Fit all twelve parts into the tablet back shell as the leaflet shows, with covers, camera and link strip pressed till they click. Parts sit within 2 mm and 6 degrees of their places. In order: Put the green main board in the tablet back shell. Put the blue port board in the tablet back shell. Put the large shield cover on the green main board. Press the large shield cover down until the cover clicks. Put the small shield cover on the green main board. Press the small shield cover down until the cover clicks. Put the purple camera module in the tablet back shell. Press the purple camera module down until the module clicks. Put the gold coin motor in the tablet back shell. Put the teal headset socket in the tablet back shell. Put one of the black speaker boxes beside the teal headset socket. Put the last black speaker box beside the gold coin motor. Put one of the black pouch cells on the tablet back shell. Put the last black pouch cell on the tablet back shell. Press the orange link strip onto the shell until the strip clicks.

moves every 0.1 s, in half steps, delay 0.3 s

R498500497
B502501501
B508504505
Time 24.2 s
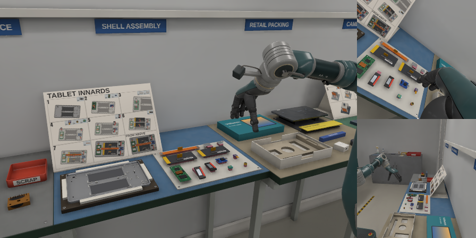C520 R549570442499600500467499594096t515488623i521606624m504606625r487607622l472604602e638539434

B516509511
B524514516
B531519520
B537522524
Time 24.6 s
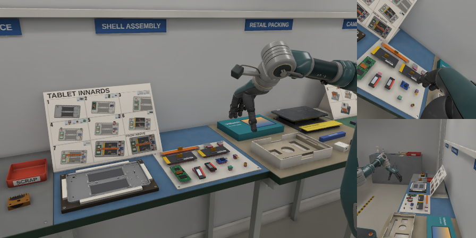C520 R547570443499600500466499594096t515488623i521606624m504606625r487607622l472604602e636539435

B542525528
R501498497 B545527531
B548529532
B550531533
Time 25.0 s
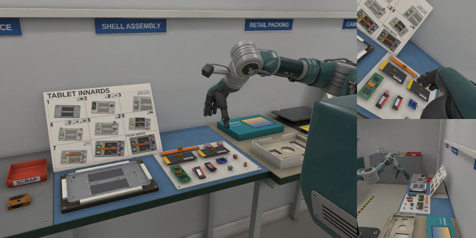C520 R526570450499600500460500592096t515488623i521606624m504606625r487607622l472604602e618539447

B550531534
B549530534
B547528532
B544527529
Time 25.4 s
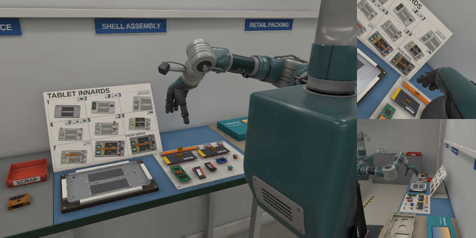C520 R494570458499600500451500587096t515488623i521606624m504606625r487607622l472604602e587539463

B540524526
B535520523
B528516519
B521512514
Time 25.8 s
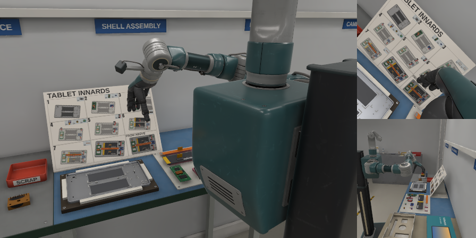C520 R464570462499600500443500582096t515488623i521606624m504606625r487607622l472604602e555539476

B513508509
hold
hold
hold
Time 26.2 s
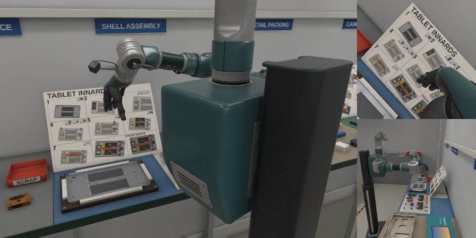C520 R446570463500600500439500579096t515488623i521606624m504606625r487607622l472604602e535539483

hold
hold
hold
hold
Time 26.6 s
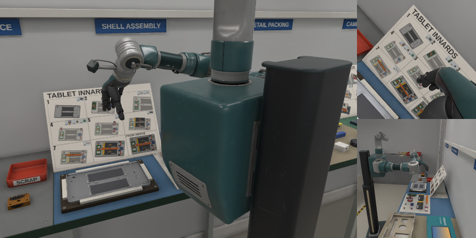C520 R446570463499600500439499579096t515488623i521606624m504606625r487607622l472604602e533539483

hold
hold
R499492498e500494500
R499478498e500480500
R500464496e500466500
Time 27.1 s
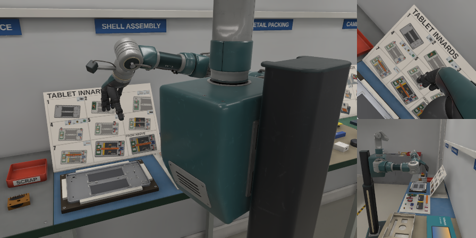C520 R446570463499600500439500579096t515488623i521606624m504606625r487607622l472604602e533539483

R500454496e500456500
R500444496e500448500
R501440497e500446500
R499446498e500452500
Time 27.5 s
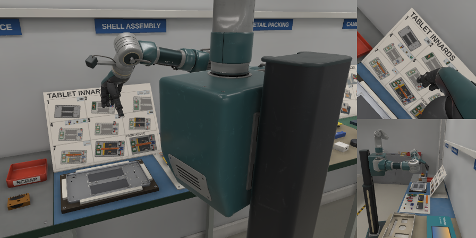C520 R446566463499600500439500579096t515488623i521606624m504606625r487607622l472604602e533535483

R499454498e500456500
R498456497e500456500
R500456496e500458500
R500462496e500462500
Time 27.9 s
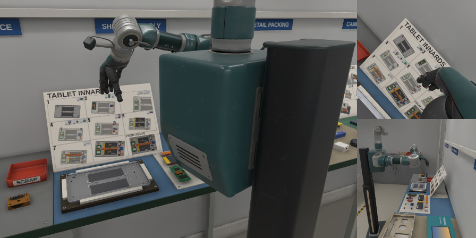C520 R446553463499600500439500579096t515488623i521606624m504606625r487607622l472604602e532523483

R501474497e503470501
R501488497
hold
hold
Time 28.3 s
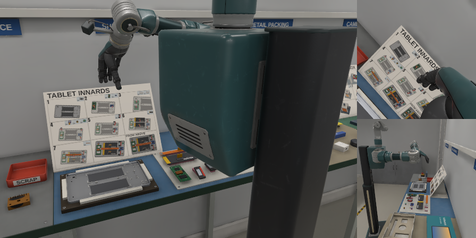C520 R446544463499600500439499579096t515488623i521606624m504606625r487607622l472604602e532514483

hold
hold
hold
R499500494498500501500
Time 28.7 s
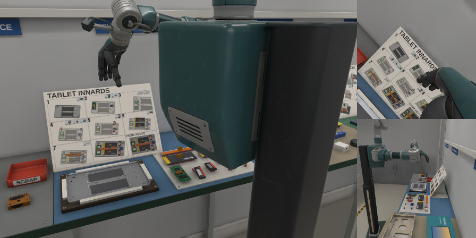C520 R446543463499600500439500579096t515488623i521606624m504606625r487607622l472604602e533512483

R497504490495502503500
R496510484489502504500e503508501
R494514473481504506500e505506502
R492518465475506509500e508508502
R493522458469508510500e509518504
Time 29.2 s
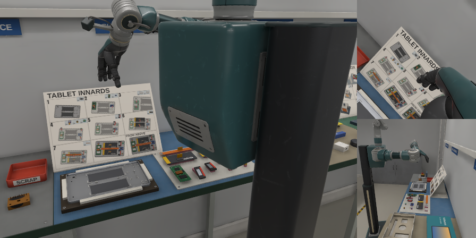C520 R445544462498600497439501579096t515488623i521606624m504606625r487607622l472604602e533513483

R492524449461512513500e514522504
R491522443452516513500e513522502
R492518436445518512500e518526504
R492514429440522511500e518530504
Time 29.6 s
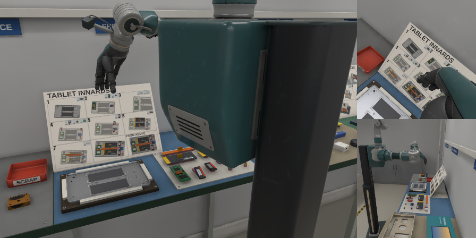C520 R444548454491597477443514581096t515488623i521606624m504606625r487607622l472604602e534515484

R494510423431528509500e520532503
R495500422425532505500e522532502
R496492424418534500500e523534501
R497482426410538495500e525536500
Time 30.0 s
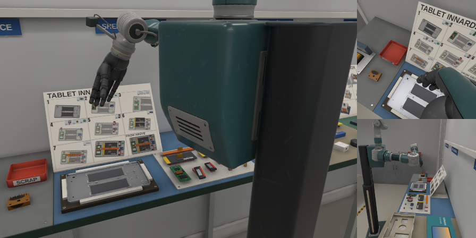C520 R441551439476578442452543577096t515488623i521606624m504606625r487607622l472604602e537520484

R496470431403542490500e530538500
R497462442397546484500e534536499
R496454456392548478500e535540497
R496448472384548473500e536540494
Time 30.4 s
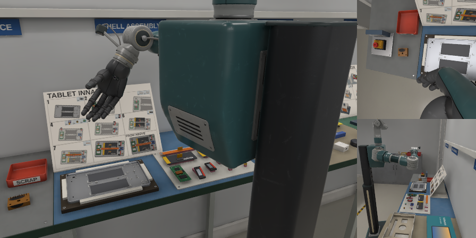C520 R440547422457531415471584546096t515488623i521606624m504606625r487607622l472604602e541527484

R493444492378548467500e538534495
R493448513378546465500e540532494
R493456532379544464500e542530493
R494468547379542464500e541528491
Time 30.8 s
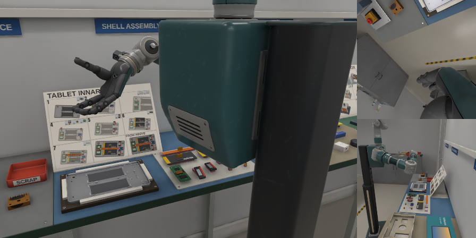C520 R438535415428475435492596472096t515488623i521606624m504606625r487607622l472604602e548535484

R496482559382542465500
R501500568386542468500
R505516575388542468500
R513532580389544470500e538518490
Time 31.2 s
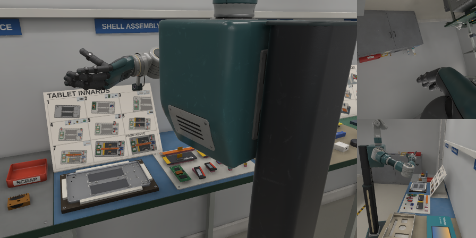C520 R436526426407465494491539409096t515488623i521606624m504606625r487607622l472604602e556539483

R521548578392546471500e539512492
R529564573398546473500e538512490
R540576567403548474500e537510488
R549586559407552474500e535508489
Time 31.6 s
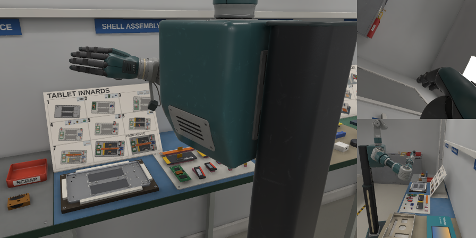C520 R438532445408504540461465415096t515488623i521606624m504606625r487607622l472604602e564543481

R558590550413552475500e534506490
R566592541420554476500e534504490
R574592530427554477500e532500491
R580588520436554476500e529500491
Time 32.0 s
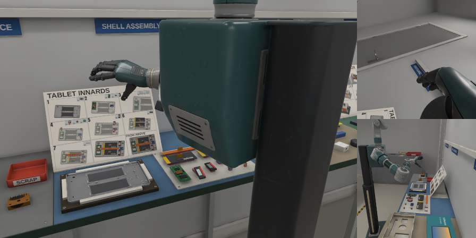C520 R448551460431554548430433475096t515488623i521606624m504606625r487607622l472604602e572545479

R584582510443554477500e526500493
R584572503451552477500e524498494
R581564498458548478500e521498493
R579556495465546478500e521498493
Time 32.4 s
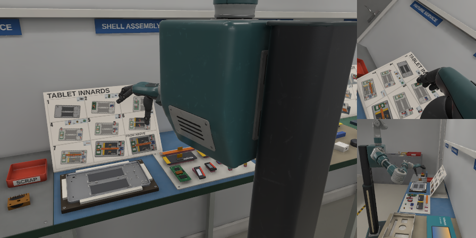C520 R465572466459586532423449538096t515488623i521606624m504606625r487607622l472604602e579546477

R575548490472542479500e518498495
R569538489478536480500e515498494
R562530488483530482500e516498496
R553522489487526485500e511496496
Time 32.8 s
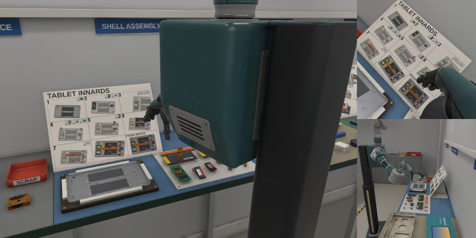C520 R484586465481597514438477575096t515488623i521606624m504606625r487607622l472604602e584546475

R543516490490522487500
R532512491492516491500
R521508493496510493500
R511502496498506497500
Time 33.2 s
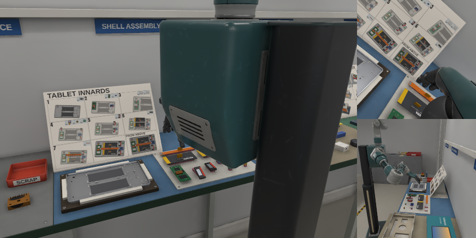C520 R497592463494600504455494589096t515488623i521606624m504606625r487607622l472604602e586546474

R503500496
hold
hold
hold
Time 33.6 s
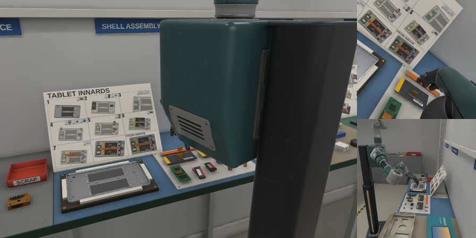C520 R501594462498600501461498592096t515488623i521606624m504606625r487607622l472604602e587546473

hold
hold
R499498494
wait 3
Rm500497500
Ri498500500m500480498r500487501l500497502
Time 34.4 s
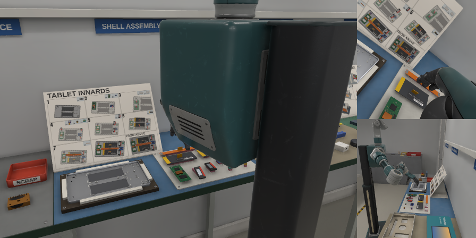C520 R501594461498600501461498592096t515488623i521606624m504606625r487607622l472604602e587546474

Ri496500500m500453483r500460494l502476507
Ri495500500m502445459r502440468l506444494
Rm503463455r503452451l507441464
Ri498500500m502487470r502478456l504465454
Rr501496477l501494469
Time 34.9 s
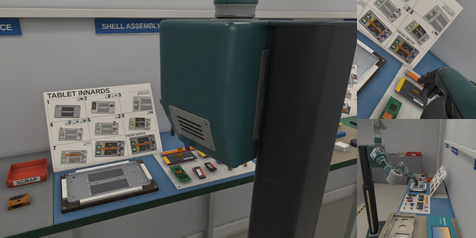C520 R501594461498600501461499592084t515488623i518606624m504568615r487575619l473586609e587546473

Rm500500496l500501487
Rt500501500i500499500r500500497
R499502498t500506502i500493502
R501504497t500511501i500489501
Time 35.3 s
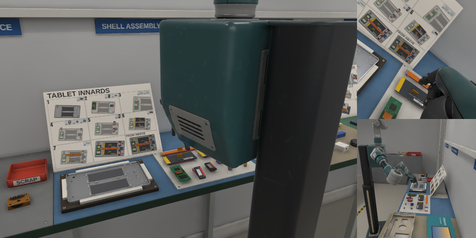C520 R501594461498600501461499592072t515488623i515605624m506544575r490540568l478539563e587546474

R501508497t500514500i500485497
R501512497t500511497i500488494
R499516498t500509493i500489487
R498520497t500511486i501489486
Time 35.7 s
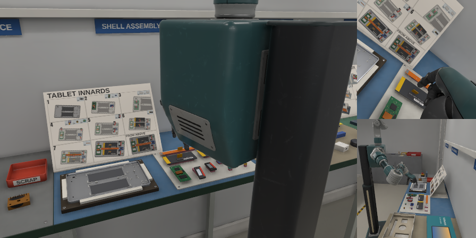C520 R501594461498600501461499592058t515497625i515595625m506544574r490540566l479539560e587546473

R500524496t500510486i501490490
R501526497t501511490i501490496
R501532497t501511495i500494499
R499534498t501509498i501494499
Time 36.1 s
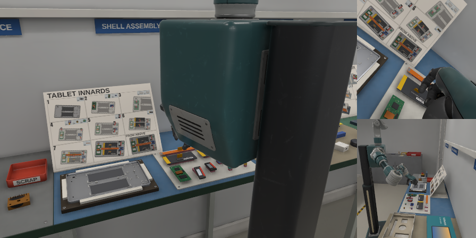C520 R501598461498600501461499592033t516513614i516577610m506544574r490540566l479539560e588548473

R499538498t500504499i500499499e503506496
R499540498t500500499i501495498m500500499r500501499l500501498
R499538498500498500500t500497500i500497500m500500501r500501500l500501500
R501538497t500502500i500498501m500500501
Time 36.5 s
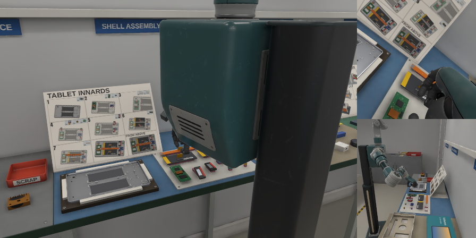C520 R501605462498600501461499592017t517525606i517569608m506544574r490540566l479539560e588550471

R501534497
R498530497t501504500
R499526498t501504499i501495498m500500499r500500499l501500499
R501522497t500499500i500499500r500499500l501499500
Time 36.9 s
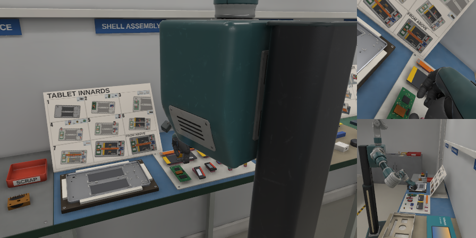C520 R501614462499600500460499592015t517525606i517566608m506544575r490541566l478540560e588552470

R501518497t500500501i500501500
R501514497t500500501m500500501
R499510498
R499508498r500501500
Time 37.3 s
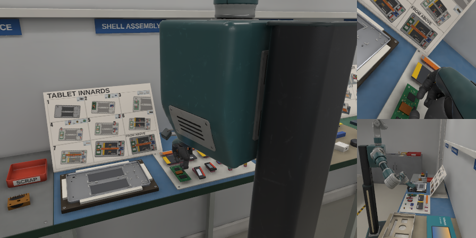C520 R501620462499600500460499592011t517527606i518564607m506544574r490540566l479539560e588555469

hold
hold
hold
hold
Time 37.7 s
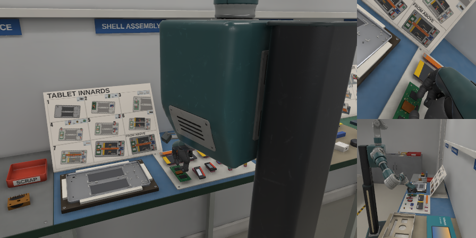C520 R501622462499600501460499592012t517528607i518566607m506544575r490540566l479539560e588556468

hold
R499504498502500499500
R499512498501502497500
R501518497
R501520497e497500502
R501518497e497500502
R499512498
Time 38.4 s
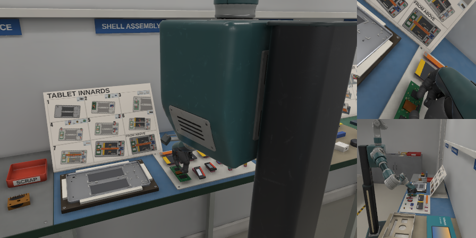C520 R501624462500600501461499592012t517528607i518566607m506544575r490540566l479539560e587557468

hold
hold
hold
Ri500500501
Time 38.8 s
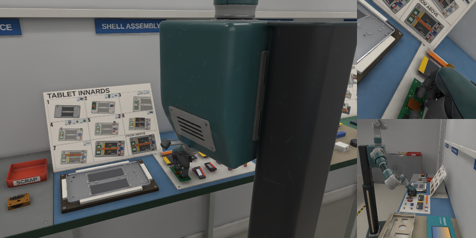C520 R501627462500600501461499592012t517528606i518566607m506544575r490540566l479539560e586557468

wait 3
Rt500505500i500495501
R500500496i500495500
Ri500495500
Rt500497500i501495500
Ri500495500
Rt500498499i500499499
Rt501504498i501498498m500500498r500500498l500501498
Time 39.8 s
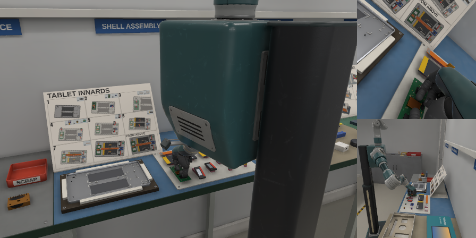C520 R501627462500600501461499592005t517532607i518561608m506544575r490540566l479539560e586558468

Rt501506498i501497498m500500497r500500497l500500497
Rm500500497r500500497l501500497
Rt500503499m500500497r500500497l501500497
Rm500500497r500500497
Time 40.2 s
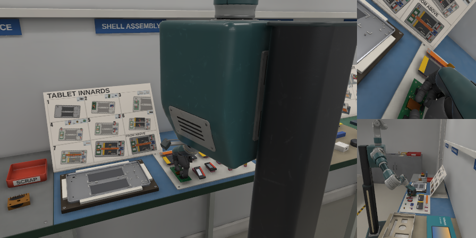C520 R501627462500600501461499592005t517530606i519558607m506544574r490540566l479539559e586558468

Rm500500497r500500497l500500498
Rm500500497r500500497l500500498
hold
Rm500500497r500501498l500501499
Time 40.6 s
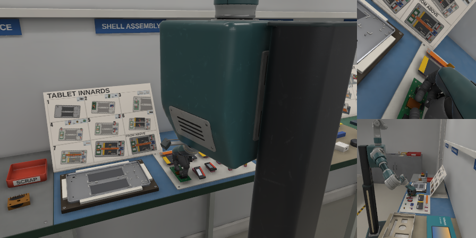C520 R501627462500600501461499592004t518532607i519559608m506544570r490540562l479539556e586557468

hold
R499498498
R499492498m500501499r499501499l500501499
R499482498
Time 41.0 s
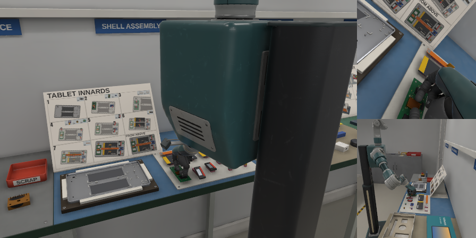C520 R501627462500600501461499592004t518532607i519559608m507544566r490541558l479540553e586557468

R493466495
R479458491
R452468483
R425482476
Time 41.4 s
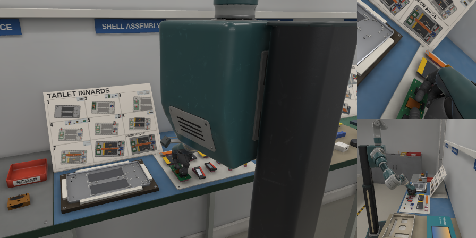C520 R501624462500600501461499592004t518532607i519559608m507545564r490542558l478541552e587557468

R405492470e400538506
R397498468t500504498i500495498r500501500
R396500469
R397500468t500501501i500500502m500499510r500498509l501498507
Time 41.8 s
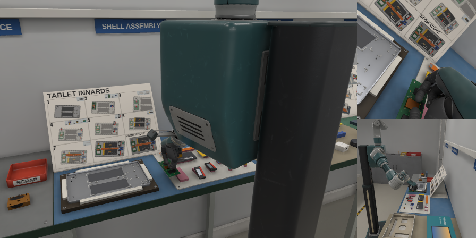C520 R489618458500600501461499592002t518533606i519556607m507545564r490542557l478541552e577561470

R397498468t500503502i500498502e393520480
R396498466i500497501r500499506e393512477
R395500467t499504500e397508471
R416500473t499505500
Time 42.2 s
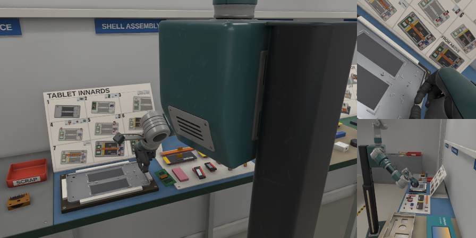C520 R467618452500600500461500592000t518536606i519554607m507543570r490540563l479539556e553569468

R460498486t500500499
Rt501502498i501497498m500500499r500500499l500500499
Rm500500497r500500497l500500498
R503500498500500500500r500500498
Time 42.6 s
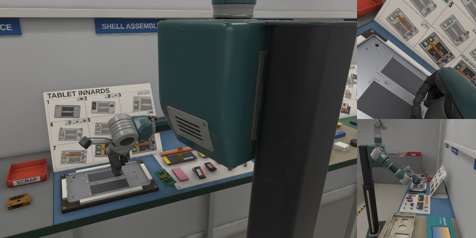C520 R447619446500600500461500592000t517540607i519552608m507544574r490540566l479539559e532571462

R509500500t500498500i499503500m500500499
R521500504502498499500t500492501i499510501m500500502r500500502l500500501
R537500509502496499500t500489502i498514501l500500502
R553500514501496497500r500500502
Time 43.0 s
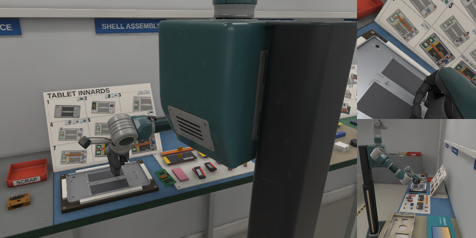C520 R448618446500600500461500592000t518540606i520551607m507544572r490540564l479539557e531571462

R569502521501496497500t500495500i499505500m500500501
R580502524503494496500e577482528
R591502527503494496500e587474529
R594500528502494495500e593470523
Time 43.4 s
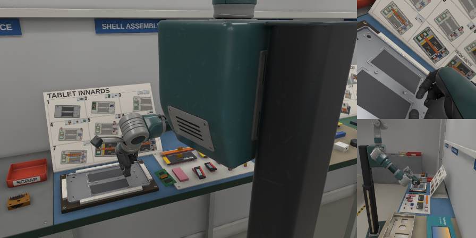C520 R457618449501600501459499591010t518529608i518565608m507544574r490540566l478539559e539571464

R590502525502494495500e594470516
R579506522503494496500e584470510
R559518515
R537526509501498497500
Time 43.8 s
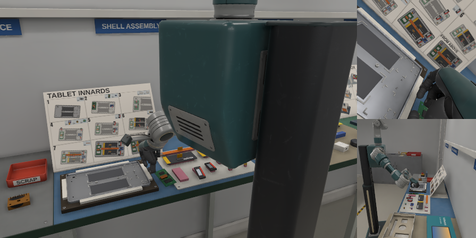C520 R477619456504600503455499589012t518528607i517566608m507544574r490540566l478539559e558566470

R516526505
R504520500
R501510497
hold
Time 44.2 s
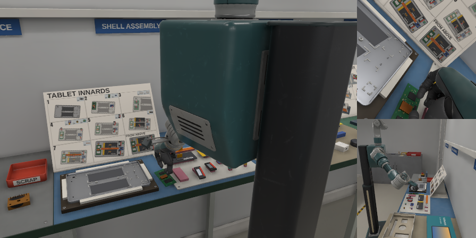C520 R488623459506600504452499588012t518528607i517566608m507544574r490540566l478539559e571562471

hold
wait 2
R496504497501500497500
R496510497502500495500
R496514497503502494500
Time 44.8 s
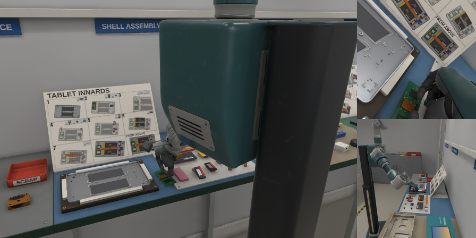C520 R488625459506600504452499588012t518528607i517566608m507544574r490540566l478539559e572562470

R499516498502502495500
R499514498
R502510499
R501506497502500499500
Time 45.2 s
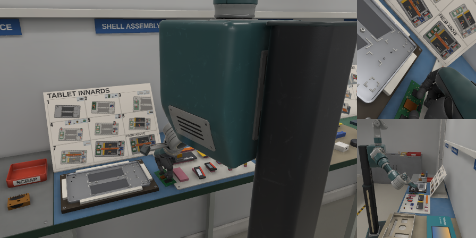C520 R488627459509599505453500588012t518528607i517566608m507544574r490540566l478539559e570564470

hold
hold
hold
hold
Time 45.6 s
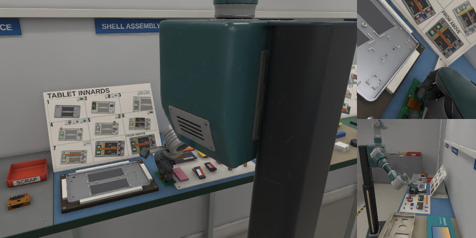C520 R488629459511599505453500588012t518528607i518565608m507544574r490540566l478539559e569565469

Rt500505500i501495500
hold
Ri500495500
R499498498t500502500i500495500
Ri500495500
Rt500498499i500499499
